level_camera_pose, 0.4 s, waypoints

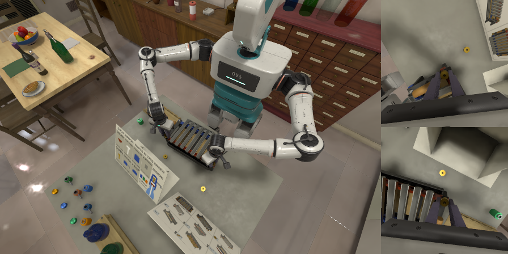R -189 852 448, 0 100 0, -91 0 41, 26. L 83 853 271, 0 100 0, -81 0 -58, 26. Base. Camera 986, -4 86 51, 100 5 0
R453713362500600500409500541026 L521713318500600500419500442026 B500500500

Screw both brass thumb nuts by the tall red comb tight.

R453713362500600500475500597000 L521713318500600500403500526000
